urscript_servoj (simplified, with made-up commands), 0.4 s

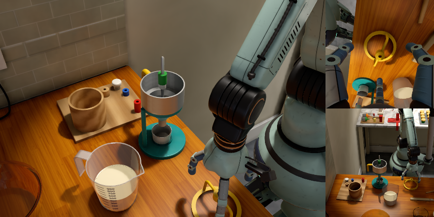R joints -39 1 130 -7 43 27, 249 204 92, -1 -1 -100, 95 30 -1, 130, tips 0 -73 146, 63 36 147, -63 37 147. Torso joints 270. Base. Camera 410 620 713, -6 -74 -67, -100 7 0
servoj([-0.6770, 0.0118, 2.2735, -0.1301, 0.7580, 0.4634])
rq_move(22)
set_thumb([0.000, -0.073, 0.146])
set_index([0.063, 0.036, 0.147])
set_middle([-0.063, 0.037, 0.147])
set_torso([0.270])
set_base([0.000, 0.000, 0.0000])

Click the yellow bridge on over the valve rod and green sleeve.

servoj([-0.6644, 0.1266, 2.3165, -0.1563, 0.6005, 0.4857])
set_index([0.063, 0.037, 0.147])
set_middle([-0.064, 0.037, 0.147])
